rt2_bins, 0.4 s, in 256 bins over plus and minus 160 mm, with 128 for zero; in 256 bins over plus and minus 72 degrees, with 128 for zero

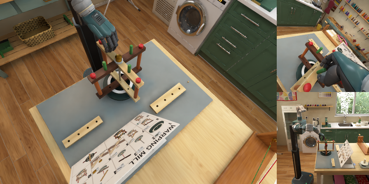R 408 41 281, 1 1 -100, 82 58 2, 27, tips 15 26 124, 21 67 126, 4 68 125, -12 68 122, -28 70 110. Base. Camera 833 -50 726, -35 24 -91, 40 91 9

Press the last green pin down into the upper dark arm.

0 128 128 128 128 128 128 227 128 130 128 128 122 128 128 123 128 128 124 128 129 123 128 128 128 128
